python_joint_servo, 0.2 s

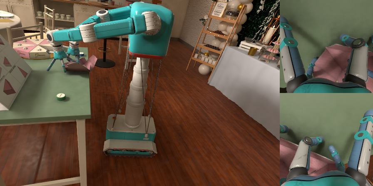R joints 81 0 -89 45 -105 75 22, 519 10 817, 16 -17 -97, -73 -69 0, 22, tips 0 -18 123, 95 0 109, 0 18 123, -98 0 106. L joints 74 20 -79 43 -89 80 -30, 543 140 819, -17 -2 -99, 41 -91 -5, 82, tips 0 51 123, 96 0 109, 0 -45 123, -96 0 109. Torso joints 472. Base. Camera 178 1215 1346, -14 -84 -52, -99 7 15
right.servo_j([1.407, -0.001, -1.556, 0.785, -1.831, 1.313, 0.380])
right.gripper.move(0.022)
right.move_thumb(0.000, -0.018, 0.123)
right.move_index(0.095, 0.000, 0.109)
right.move_middle(0.000, 0.018, 0.123)
right.move_ring(-0.098, 0.000, 0.106)
left.servo_j([1.283, 0.343, -1.375, 0.752, -1.551, 1.404, -0.522])
left.gripper.move(0.082)
left.move_thumb(0.000, 0.051, 0.123)
left.move_index(0.096, 0.000, 0.109)
left.move_middle(0.000, -0.045, 0.123)
left.move_ring(-0.096, 0.000, 0.109)
torso.move(0.472)
base.move(0.000, 0.000, 0.000)

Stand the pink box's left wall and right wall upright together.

right.servo_j([1.403, -0.032, -1.591, 0.751, -1.863, 1.317, 0.405])
right.move_index(0.097, 0.000, 0.108)
right.move_ring(-0.086, 0.000, 0.115)
left.servo_j([1.286, 0.333, -1.375, 0.731, -1.548, 1.411, -0.532])
left.gripper.move(0.075)
left.move_thumb(0.000, 0.048, 0.123)
left.move_middle(0.000, -0.040, 0.123)
left.move_ring(-0.096, 0.000, 0.108)
